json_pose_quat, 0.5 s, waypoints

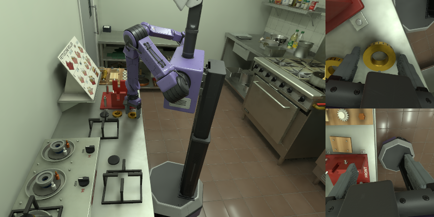R 386 -350 247, 0 0 -100, -87 -50 0, 94. L 334 44 20, -1 0 -100, -94 34 1, 76. Base. Camera 8 1049 771, 11 -83 -55, -98 -19 9
{"right": {"position": [0.386, -0.350, 0.247], "rotation": [0.003, -0.866, 0.500, 0.000], "gripper": 0.094}, "left": {"position": [0.334, 0.044, 0.020], "rotation": [0.002, 0.572, -0.820, -0.003], "gripper": 0.076}, "base": [0.000, 0.000, 0.000]}

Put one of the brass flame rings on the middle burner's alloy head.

{"left": {"position": [0.335, 0.045, 0.038], "rotation": [0.002, 0.581, -0.814, -0.003], "gripper": 0.051}}
